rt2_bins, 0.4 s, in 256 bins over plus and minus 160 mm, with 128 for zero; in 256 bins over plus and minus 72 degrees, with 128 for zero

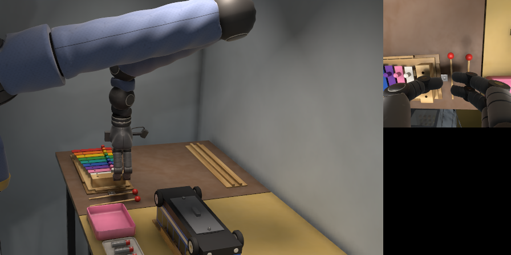R 547 -152 70, 4 6 -100, -57 -82 -7, 16, tips 0 -20 159, 15 18 160, -15 18 160. Base. Camera -456 -1258 719, 74 60 -31, 65 -76 6

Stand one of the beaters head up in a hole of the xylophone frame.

0 114 89 107 130 127 146 229 128 128 128 128 128 128 128 128 128 128 128 128
